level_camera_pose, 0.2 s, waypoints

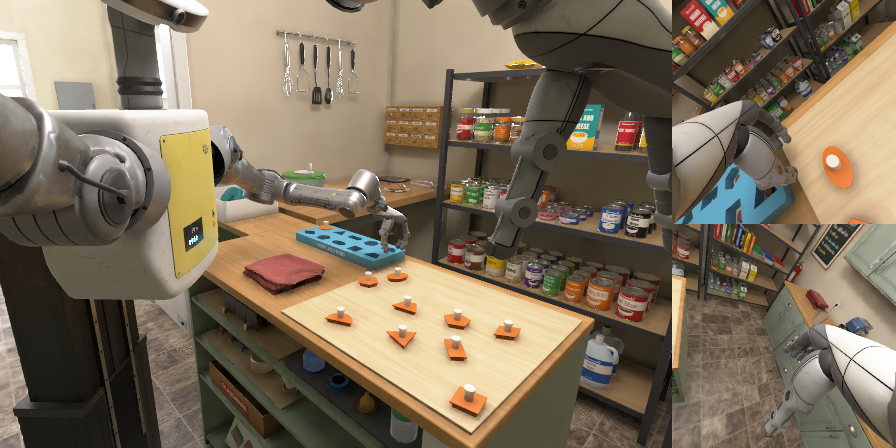R 166 79 242, 0 100 0, 100 0 -1, 104, tips 9 -10 133, 25 112 135, 7 113 135, -11 113 131. L 182 421 1174, 2 100 3, -83 3 -55, 38, tips 14 -24 134, 26 -77 135, 6 -77 135, -11 -44 71. Base. Camera 515, 0 28 96, 100 0 0
R541520310500600500600500499104t500500500i500500500m500500500r500500500 L545605544502600503417503445038t500500500i500500500m500500500r500500500 B500500500

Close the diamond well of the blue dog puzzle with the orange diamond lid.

L553605531502600501408502460038
